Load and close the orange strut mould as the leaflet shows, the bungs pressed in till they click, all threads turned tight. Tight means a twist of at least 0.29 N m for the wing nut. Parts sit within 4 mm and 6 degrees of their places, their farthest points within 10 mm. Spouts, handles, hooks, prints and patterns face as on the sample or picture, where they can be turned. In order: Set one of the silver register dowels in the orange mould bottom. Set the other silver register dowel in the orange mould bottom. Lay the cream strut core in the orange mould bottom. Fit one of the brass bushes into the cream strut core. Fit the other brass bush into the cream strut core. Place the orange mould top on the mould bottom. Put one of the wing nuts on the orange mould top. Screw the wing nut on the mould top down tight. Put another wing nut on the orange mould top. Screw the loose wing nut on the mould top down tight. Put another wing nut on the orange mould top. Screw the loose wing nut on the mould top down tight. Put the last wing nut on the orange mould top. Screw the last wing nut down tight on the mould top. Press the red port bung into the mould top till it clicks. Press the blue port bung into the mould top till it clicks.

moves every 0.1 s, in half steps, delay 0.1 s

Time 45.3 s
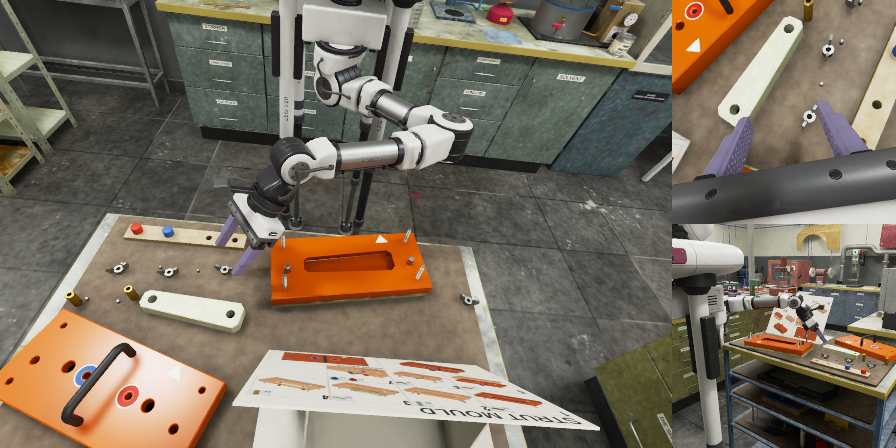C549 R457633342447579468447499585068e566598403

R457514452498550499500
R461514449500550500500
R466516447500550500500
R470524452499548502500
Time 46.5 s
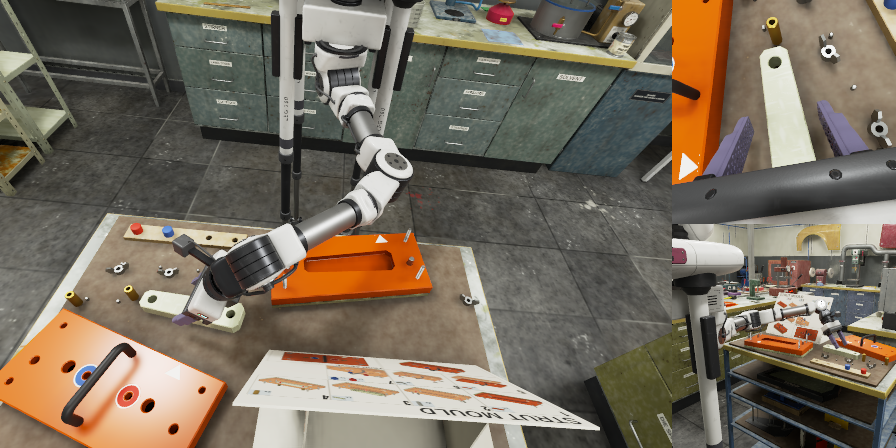C549 R442644324438578510515500599068e536612386

R503502499
R503508499
R503520499
R500530500
R500524500
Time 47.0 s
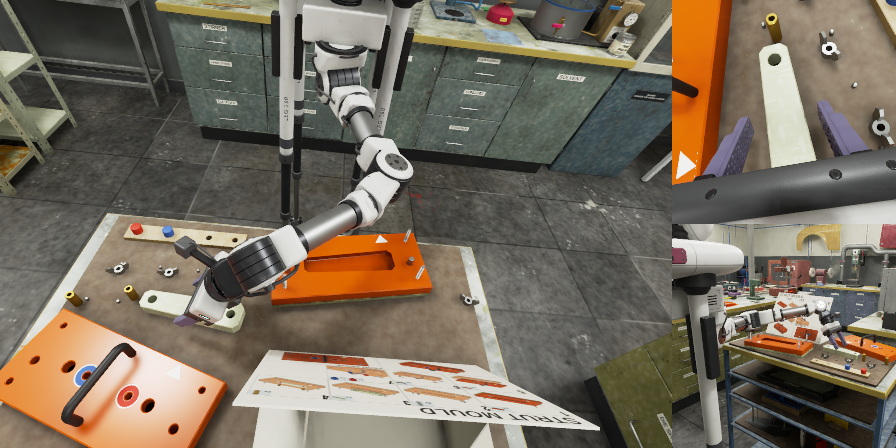C549 R443646324438578509515500599068e536613386

hold
hold
hold
R500500500500500500496
hold
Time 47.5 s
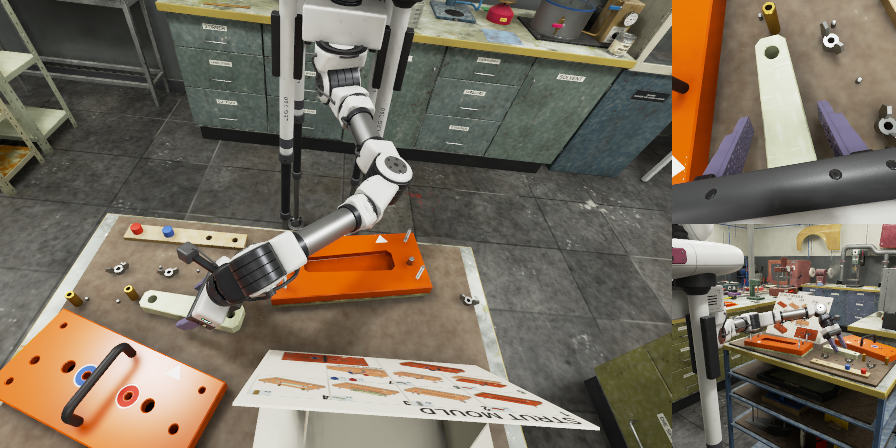C549 R443649324438578509515500599068e537615387

hold
R500500500500500500496
R500500500500500500496
R500500500500500500496
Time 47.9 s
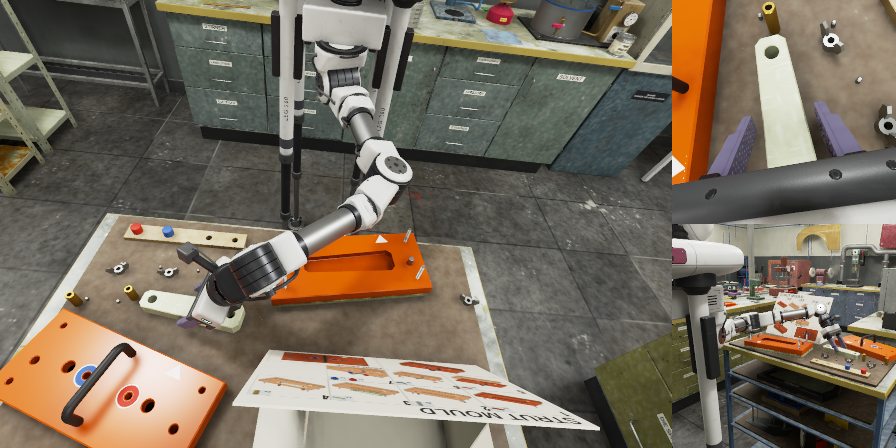C549 R443649324438578509515500599060e537615387

R500500500500500500496
R500500500500500500496
R500500500500500500496
R500500500500500500496
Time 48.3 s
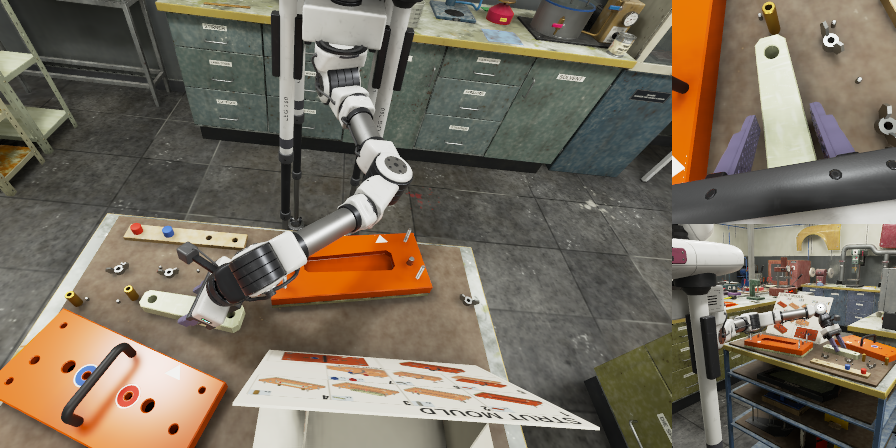C549 R443649324438578509515500599052e537615387

R500498500500500500496
R500498500500500500496
R500500500500500500496
R500500500500500500496
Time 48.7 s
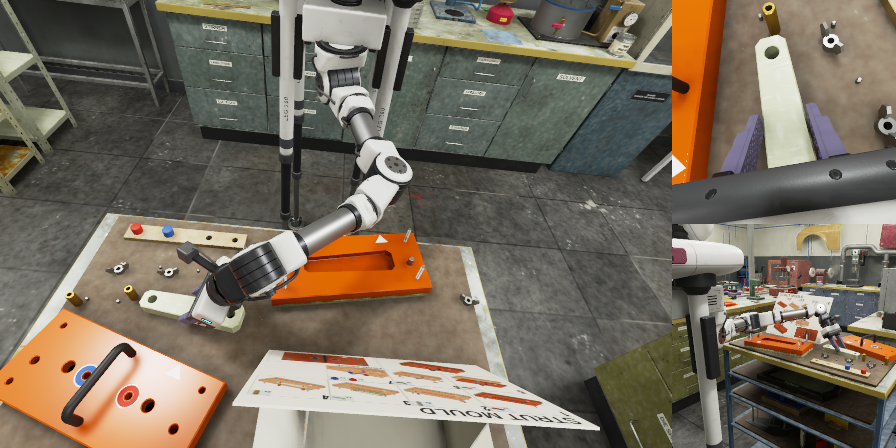C549 R443649324438578509515500599045e537615387

hold
R500500500500500500496
R500492500
R500476500500500500505
R504450502
R508426506500498500500
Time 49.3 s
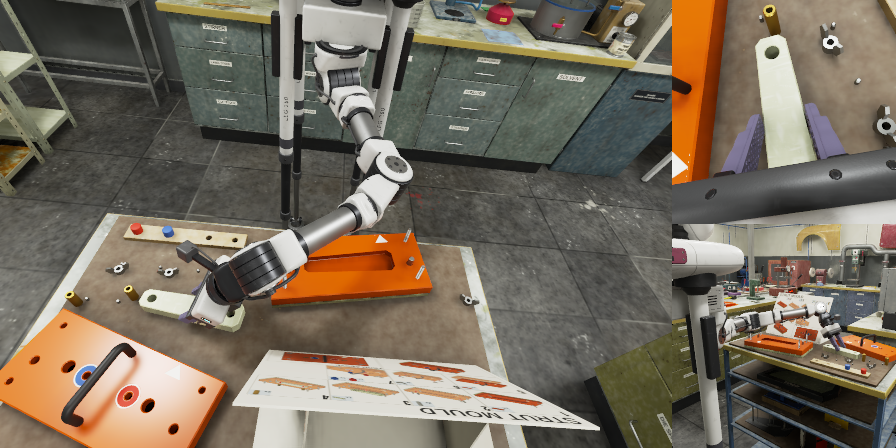C549 R443647324438578509515500599044e537614386

R521412517499494502500
R538408532499492502500
R558424549500492500500
R572448562502492501500
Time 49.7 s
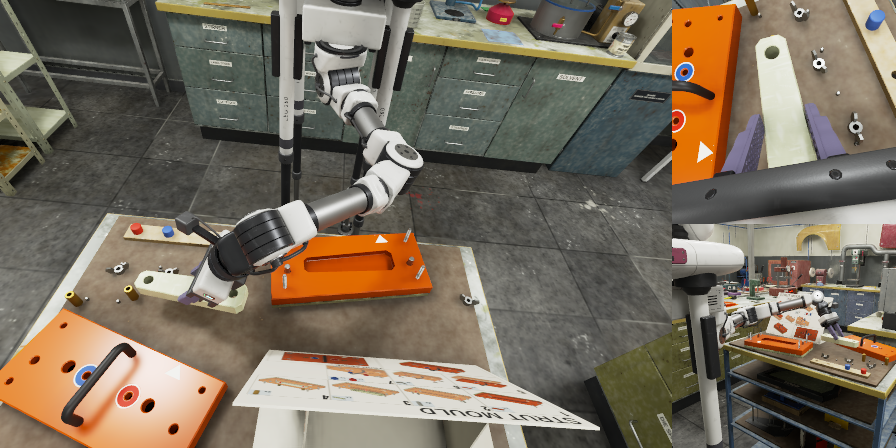C549 R447631327437577507512501599044e542606388

R584472569502490501500
R590488570502490501500
R597496566502488501500
R600500559502488501500
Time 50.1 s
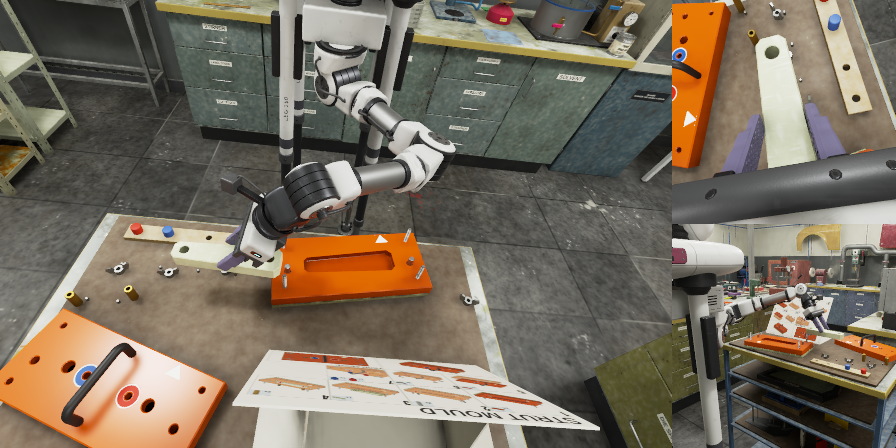C549 R463624340437577502505501600044e561605398

R607502546500488500500
R611502537501490498500
R615502524503490499500
R616500513502490501500
